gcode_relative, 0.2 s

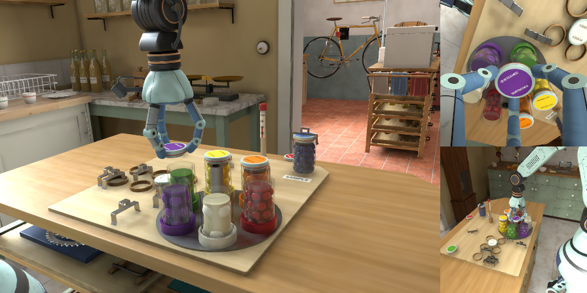R 390 -68 157, 2 0 -100, 100 1 2, 51, tips 0 -32 146, 30 17 146, -29 17 146. Base. Camera -143 -511 366, 81 51 -30, 52 -85 -4

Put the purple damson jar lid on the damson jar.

G91 G1 X-31.8 Y-25.3 Z-4.8 A0.0 B0.0 C0.0 S35.5
